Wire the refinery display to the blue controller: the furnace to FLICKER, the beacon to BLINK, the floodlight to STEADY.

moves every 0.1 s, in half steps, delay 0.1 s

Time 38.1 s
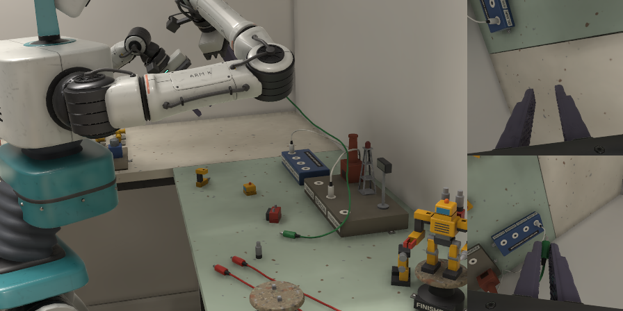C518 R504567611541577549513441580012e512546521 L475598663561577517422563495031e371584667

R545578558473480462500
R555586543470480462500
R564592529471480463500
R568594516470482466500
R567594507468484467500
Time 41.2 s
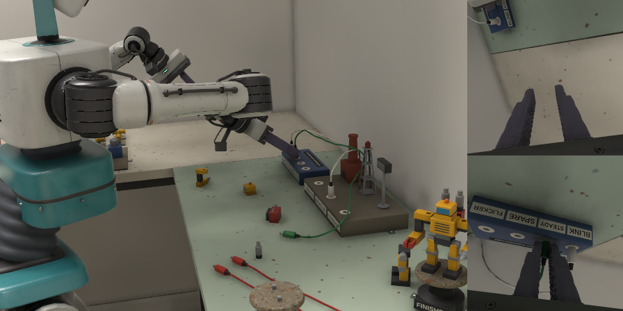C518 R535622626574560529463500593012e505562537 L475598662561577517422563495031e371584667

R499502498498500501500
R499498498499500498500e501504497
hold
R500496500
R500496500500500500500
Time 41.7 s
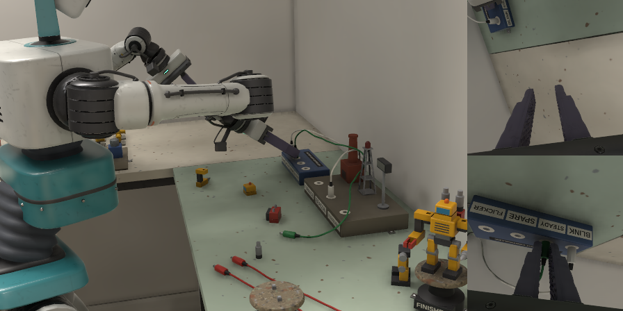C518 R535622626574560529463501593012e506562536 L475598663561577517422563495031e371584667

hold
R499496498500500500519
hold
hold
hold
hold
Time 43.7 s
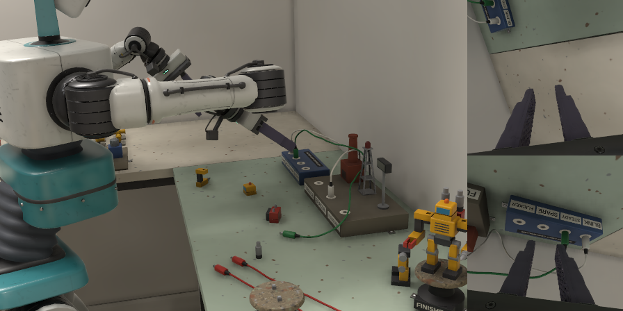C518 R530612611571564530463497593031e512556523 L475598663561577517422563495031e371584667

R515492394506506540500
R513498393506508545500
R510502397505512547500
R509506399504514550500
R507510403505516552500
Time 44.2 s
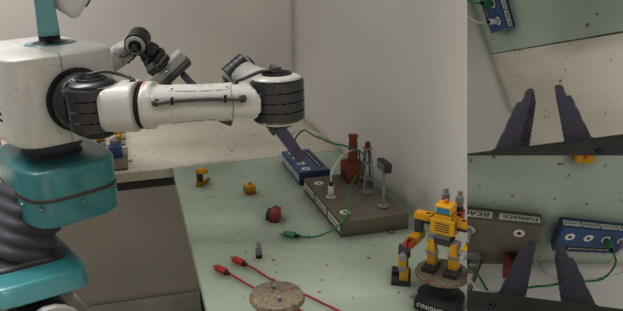C518 R534610580541586531476478595031e514553481 L475598663561577517422563495031e371584667

R505512404504520554500
R503512405502520554500
R501512409500520555500
R498512408499522553500
R497510406498524551500
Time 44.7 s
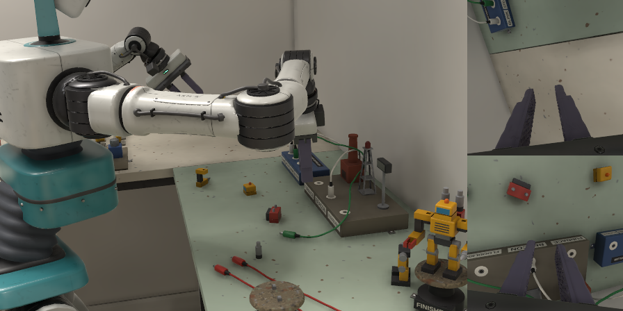C518 R535613553499595530508470595031e507555462 L475598663561577517422563495031e371584667

R497508406496524552500
R495508407495522553500
R493508415493520549500
R490508426493518545500
R488510448491514539500
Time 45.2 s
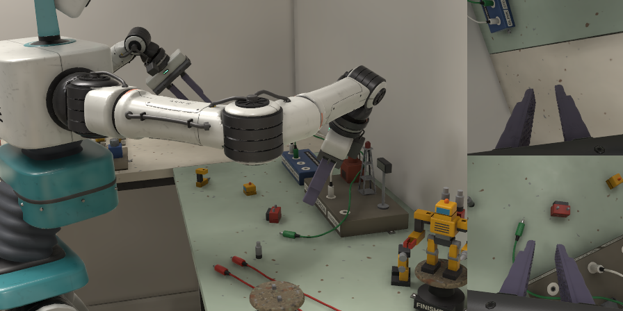C518 R533615528461587531540486591031e504557457 L475598663561577517422563495031e371584667

R487512468492510532500
R486518487494506522500
R487520498497504511500
R492514502
hold
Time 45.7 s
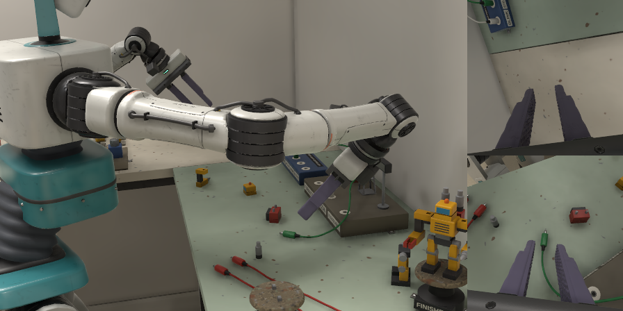C518 R530620522445578531549500587031e505560459 L475598663561577517422563495031e371584667

hold
hold
R493512504498500501493
R484524509499500503492
R479534511
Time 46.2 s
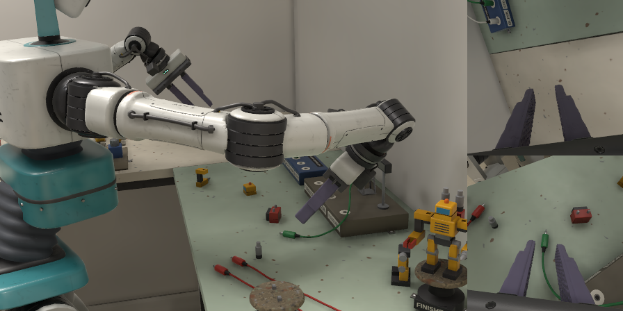C518 R528622523444577530548500587031e505560459 L475598663561577517422563495031e371584667

R477538512501500502500
R477536512
R481532510
R486526508
R491518505
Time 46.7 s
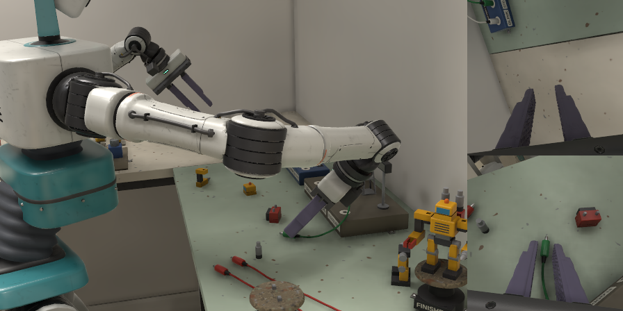C518 R523631526444577531548501588023e505563458 L475598663561577517422563495031e371584667

R495508503
hold
hold
R500500500500500500477
hold
hold
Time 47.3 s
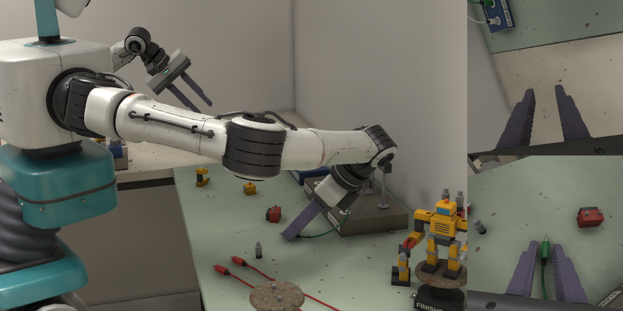C518 R522633527444577531548500588017e504563458 L475598663561577517422563495031e371584667

hold
hold
hold
R504484498
R510468497e502482499
R512450498500500496500e499476494
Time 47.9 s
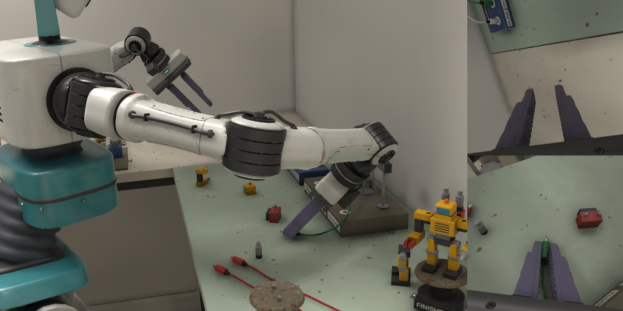C518 R522630526444577531548500587012e504563458 L475598663561577517422563495031e371584667

R514436501498502488500
R513426511494502476500
R513422520489502467500
R512428526485500460500
R510438531483498457500
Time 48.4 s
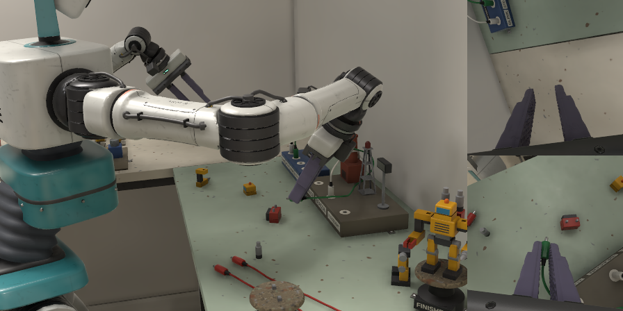C518 R526610530466591525549495587012e503555455 L475598663561577517422563495031e371584667

R507452535484496454500
R506468536481494453500
R506484536481490451500
R511496533480486450500
R520506524479484448500
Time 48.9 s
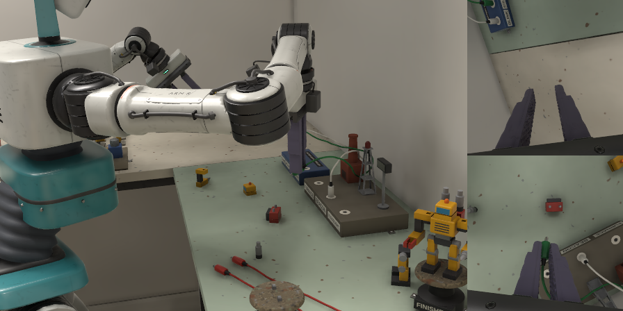C518 R529602540510599506538490592012e508550463 L475598663561577517422563495031e371584667

R529514512478484446500
R546522498479484445500
R558526485479482445500e504506507
R565526476480482447500
R564526475482484450500
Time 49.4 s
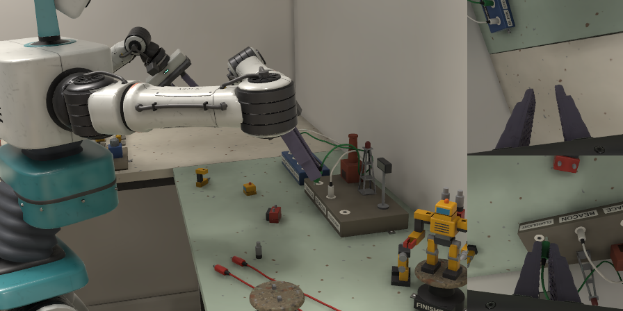C518 R542608538558581493518495598012e510551468 L475598663561577517422563495031e371584667

R554528478485486460500
R539528484491486471500
R523528492496490484500
R512526498
R506516499
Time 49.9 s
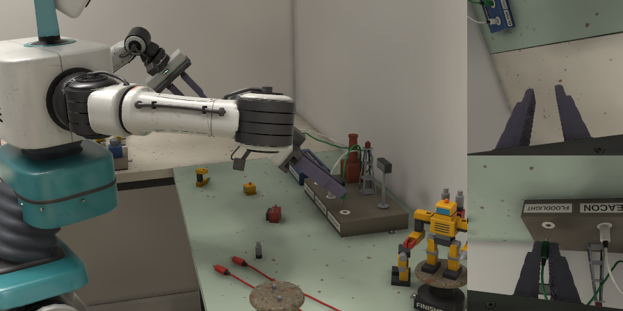C518 R551615534576565494508500600012e509556466 L475598663561577517422563495031e371584667

hold
hold
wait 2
R498504501497498499500
R498510501
R499514503
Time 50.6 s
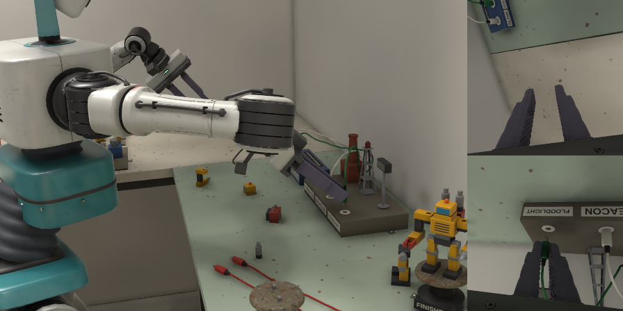C518 R551617535576565494507501600012e509557466 L475598663561577517422563495031e371584667

R501514502
R500512500
R500512500
R500514500
R497516499499498503500
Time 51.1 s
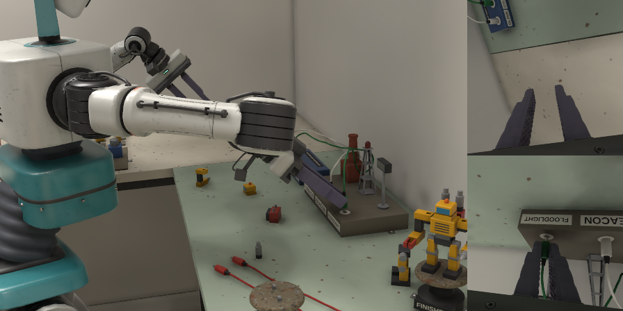C518 R551621535576565494507501600012e510558467 L475598663561577517422563495031e371584667

R497520499500498504500
R496526500501500506500
R496532500500500509500
R493534499499500510500
R493536499
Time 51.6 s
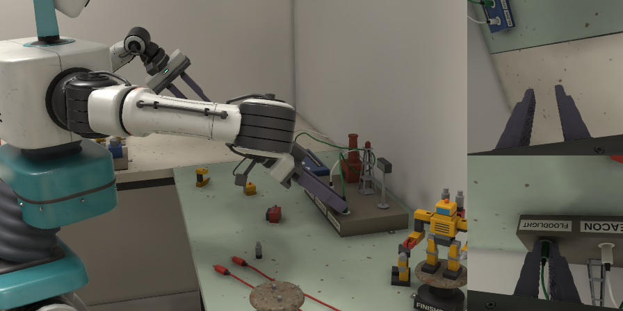C518 R551623535576565494507501600012e509559467 L475598663561577517422563495031e371584667

R493534499
R496522500499498507500
R497508499500498504500
R497502499499498503500
R498496501498498501500
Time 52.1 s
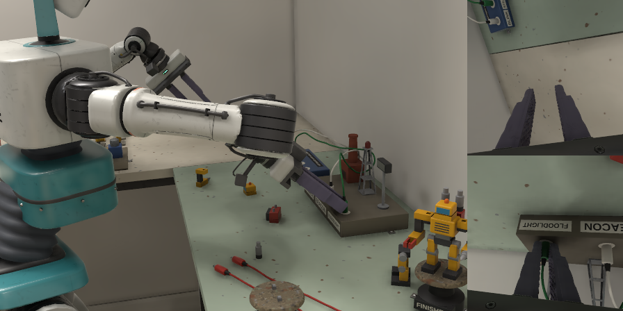C518 R551623535576564494507501600012e510559467 L475598663561577517422563495031e371584667

hold
hold
R500496500502500499519
hold
hold
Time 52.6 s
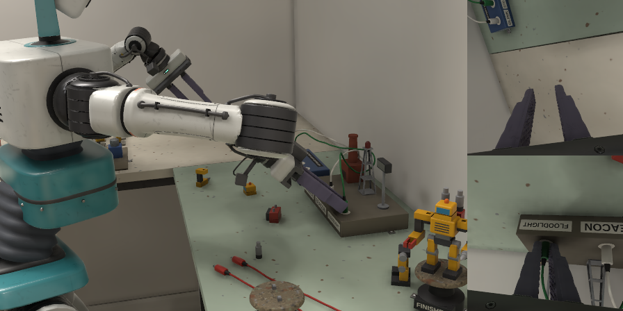C518 R551623535576565494507501600012e509559467 L475598663561577517422563495031e371584667

R497498499
hold
hold
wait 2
R489486501
R475472500
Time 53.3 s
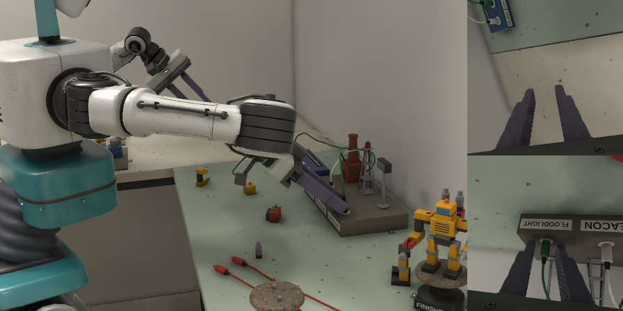C518 R551622535576564494507501600031e509559467 L475598663561577517422563495031e371584667

R462458493
R456450485502502504500
R451454468510508518500
R450460450517514532500
R451472435525522541500
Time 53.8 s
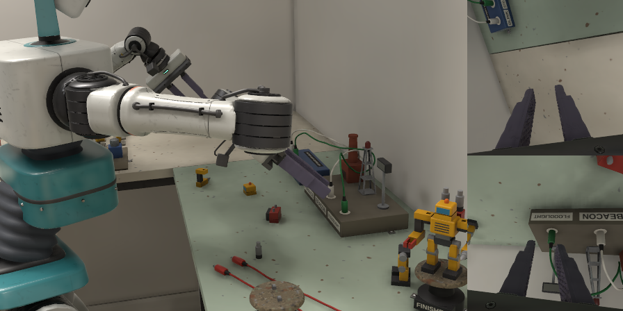C518 R539610530570571495510496599031e504554457 L475598663561577517422563495031e371584667

R454482427527526547500
R457492425528530548500
R459500424528532548500
R455506429527532549500
R450508436525532550500e426516451
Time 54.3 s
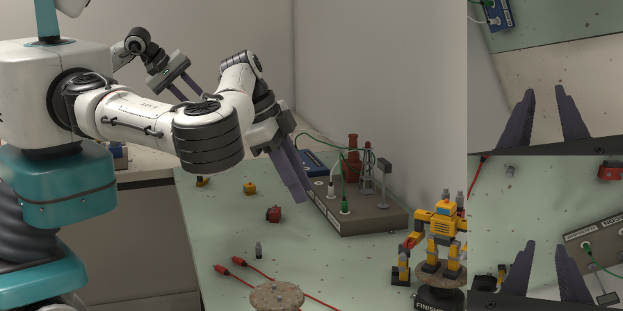C518 R527607510533594504541482589031e482554434 L475598663561577517422563495031e371584667

R443514445525532550500e431520460
R435520451524530553500e436518466
R431524460524526553500e444514476
R432526471521522552500
R444524485519512544500
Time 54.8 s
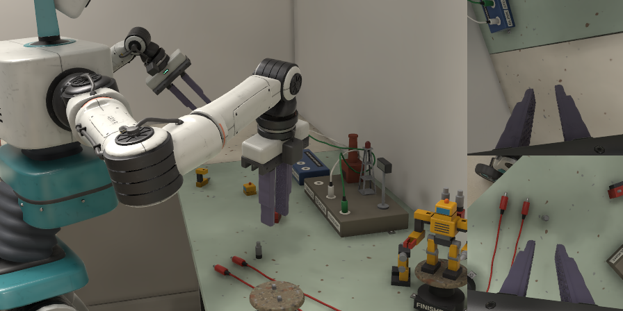C518 R511611497492597522569489572031e468558426 L475598663561577517422563495031e371584667

R458526493516504534500
R473526501511500521500
R482524505506498511500
R491514505
hold
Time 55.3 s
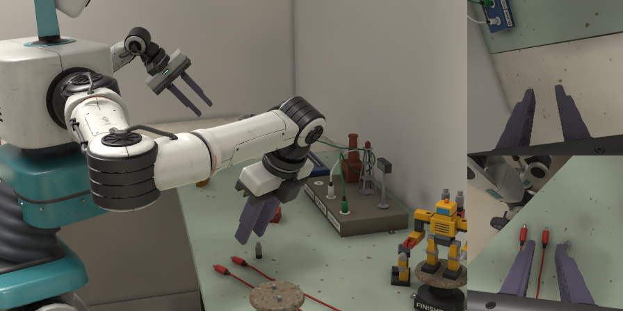C518 R500618495467587536574500567031e464558425 L475598663561577517422563495031e371584667

hold
R497514506500498500494
R493530513503498501492
R490540515
R486542517503500501500
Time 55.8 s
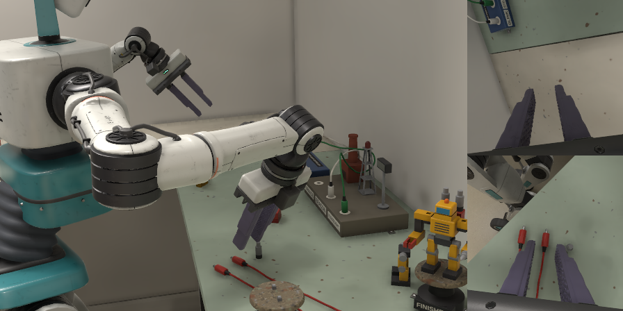C518 R499623497466587537573500568029e464557425 L475598663561577517422563495031e371584667

R486542517
R489538513e506504503
R492528511500500500500
R495518507
R496510502
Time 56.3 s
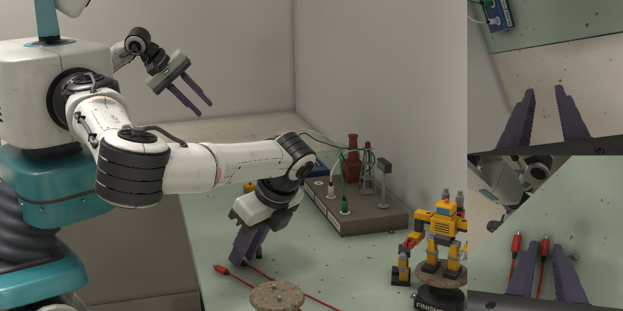C518 R496632501466586537573500568023e466558426 L475598663561577517422563495031e371584667

hold
R500500500500500500477
hold
hold
hold
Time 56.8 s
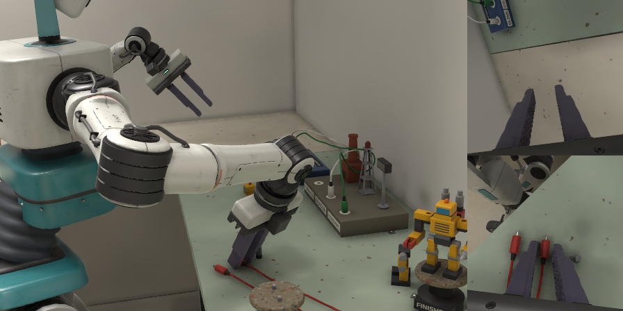C518 R496633501466586537573500568021e466557426 L475598663561577517422563495031e371584667

hold
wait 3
R504484498
R504466495
R503448501498496501500
R499432512496490500500
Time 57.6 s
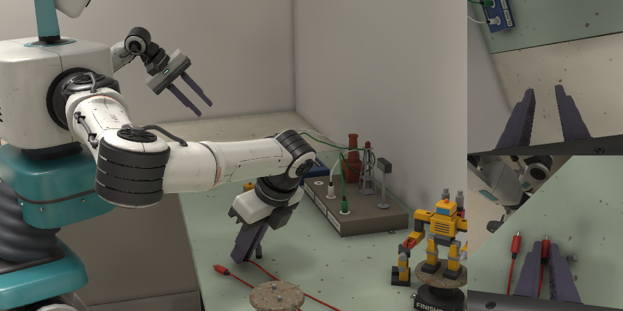C518 R496628501466586537573500568012e466557425 L475598663561577517422563495031e371584667

R497420531491484496500
R493416549486480491500
R483422566485476485500
R476432577486476478500
R477440583486476474500
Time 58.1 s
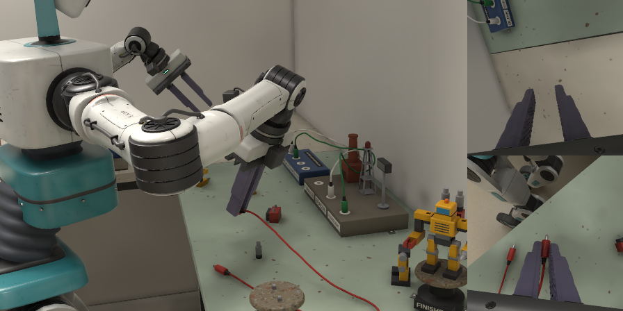C518 R494606513469593521560502580012e483554435 L475598663561577517422563495031e371584667

R482450589487474471500
R495462596489472467500e598448613
R502474601490470465500e584436630
R502492604492472464500
R500510605492472464500
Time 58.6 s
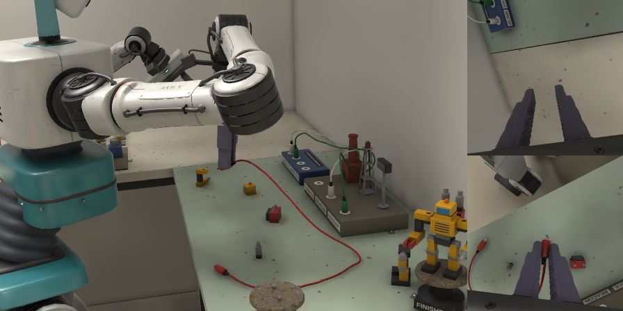C518 R492596539497600503537498593012e509540468 L475598663561577517422563495031e371584667

R506522599493474463500
R517526591495476462500
R537520573495476462500
R562512560495478462500
R587510548495480462500e499492539
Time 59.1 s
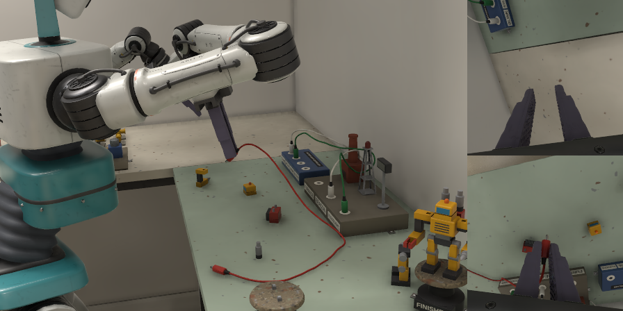C518 R498600563533594499513496599012e513534500 L475598663561577517422563495031e371584667

R606510540496482459500
R615516536497484456500
R616528533497486456500
R609534530498490454500
R598536526498494454500
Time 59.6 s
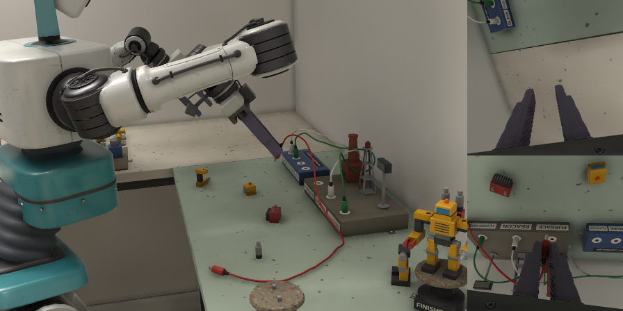C518 R524604573564577502498499600012e513535506 L475598663561577517422563495031e371584667

R578536519500498459500
R558536510502500467500
R535534502502502478500
R518530499501502490500
R508518498
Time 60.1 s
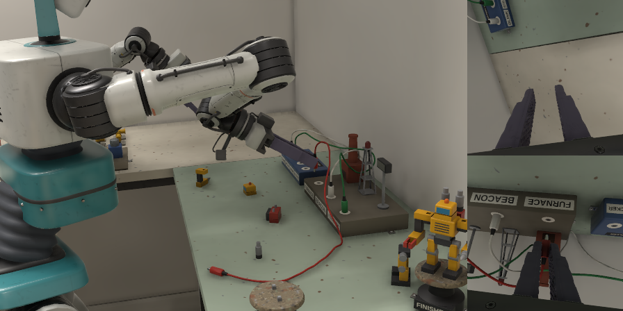C518 R543613578586551503496499600012e513544516 L475598663561577517422563495031e371584667

hold
R501502497
hold
hold
hold
R500506500499500498500
